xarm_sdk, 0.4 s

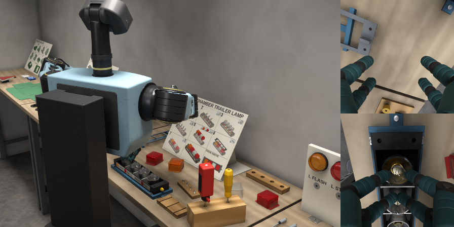R 358 139 930, 0 0 -100, 91 -42 0, 19, tips 19 -17 129, 19 18 130, -19 6 127, -19 -7 127. L 511 324 965, 0 0 -100, -100 4 0, 66, tips 19 41 130, 19 -42 131, -19 -41 131, -19 41 131. Base. Camera -893 -786 1666, 82 47 -33, 49 -87 -1
right.set_servo_cartesian([357.5, 139.2, 929.6, 179.8, -0.1, 65.5])
right.set_gripper_position(145)
right.move_thumb(18.7, -17.1, 129.3)
right.move_index(18.6, 18.1, 130.3)
right.move_middle(-18.6, 6.5, 127.4)
right.move_ring(-18.6, -6.6, 127.5)
left.set_servo_cartesian([511.2, 323.6, 965.2, 180.0, 0.0, -92.4])
left.set_gripper_position(503)
left.move_thumb(19.1, 40.9, 130.4)
left.move_index(18.6, -41.5, 130.7)
left.move_middle(-18.6, -41.2, 130.6)
left.move_ring(-18.6, 41.3, 130.8)
base.move(0.0, 0.0, 0.0)

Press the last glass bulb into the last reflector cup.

right.set_servo_cartesian([357.9, 139.3, 930.0, 179.8, -0.1, 65.5])
right.set_gripper_position(250)
right.move_thumb(18.7, -25.2, 130.3)
right.move_index(18.6, 24.6, 130.3)
right.move_middle(-18.6, 21.8, 130.5)
right.move_ring(-18.6, -21.9, 130.6)
left.set_servo_cartesian([511.3, 323.9, 964.7, 179.9, 0.0, -92.4])
left.set_gripper_position(506)
left.move_thumb(19.0, 41.1, 130.4)
left.move_index(18.6, -42.6, 130.5)
left.move_middle(-18.6, -42.4, 130.5)
left.move_ring(-18.6, 42.2, 130.7)
base.move(-0.1, 0.0, 0.0)
